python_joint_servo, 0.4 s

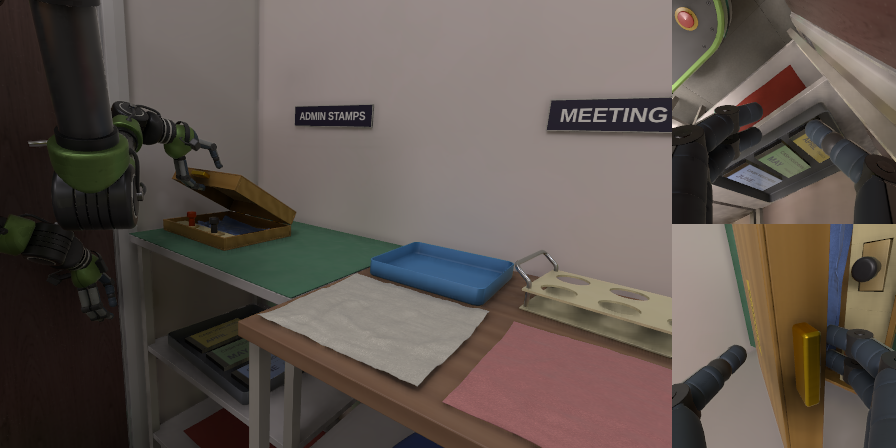R joints -60 15 100 -68 -66 -122, 516 179 953, 67 1 -74, -74 0 -67, 64, tips 0 -41 145, 12 40 147, -12 40 147. L joints -14 -41 105 -63 -43 -72, 274 251 621, 32 -2 -95, 64 74 21, 36, tips 0 27 145, 12 -26 147, -12 -26 146. Torso joints 567. Camera -72 -728 1052, 77 60 -21, 62 -78 5
right.servo_j([-1.039, 0.266, 1.753, -1.187, -1.159, -2.133])
right.gripper.move(0.064)
right.move_thumb(0.000, -0.041, 0.145)
right.move_index(0.012, 0.040, 0.147)
right.move_middle(-0.012, 0.040, 0.147)
left.servo_j([-0.240, -0.708, 1.834, -1.106, -0.742, -1.263])
left.gripper.move(0.036)
left.move_thumb(0.000, 0.027, 0.145)
left.move_index(0.012, -0.026, 0.147)
left.move_middle(-0.012, -0.026, 0.146)
torso.move(0.567)

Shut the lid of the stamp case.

right.servo_j([-1.133, 0.163, 1.663, -1.338, -1.175, -1.894])
right.move_index(0.012, 0.039, 0.146)
right.move_middle(-0.012, 0.039, 0.146)
left.servo_j([-0.241, -0.708, 1.833, -1.107, -0.743, -1.262])
